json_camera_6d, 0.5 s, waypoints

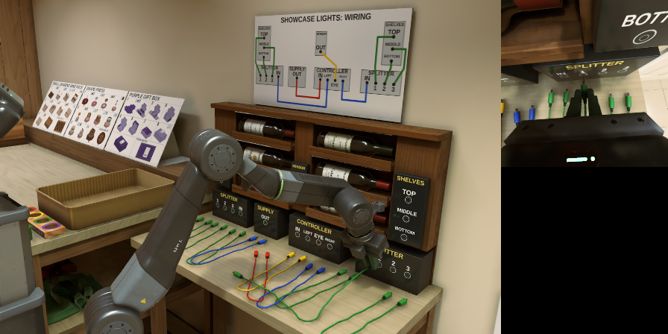R 332 264 1203, 35 73 58, 72 19 -67, 11. Base. Camera 1414, 1 -97 -26
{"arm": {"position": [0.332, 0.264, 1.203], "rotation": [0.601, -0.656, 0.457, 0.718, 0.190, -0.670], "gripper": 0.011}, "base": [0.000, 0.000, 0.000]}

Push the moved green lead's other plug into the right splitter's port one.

{"arm": {"position": [0.335, 0.273, 1.209], "rotation": [0.595, -0.663, 0.455, 0.722, 0.193, -0.664], "gripper": 0.000}, "base": [0.000, 0.000, 0.000]}
